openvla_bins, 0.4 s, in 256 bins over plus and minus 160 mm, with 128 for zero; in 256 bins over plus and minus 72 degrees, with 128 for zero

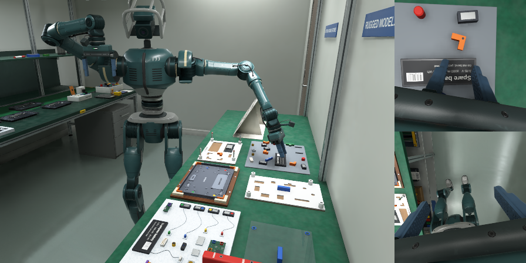R -426 -255 1218, 0 95 32, -100 -1 3, 110. L 435 111 1404, 35 93 11, -48 27 -84, 40. Base. Camera 616, 0 -95 -32

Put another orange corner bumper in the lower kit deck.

128 128 128 128 128 128 255 169 142 120 128 130 129 92 128 128 128
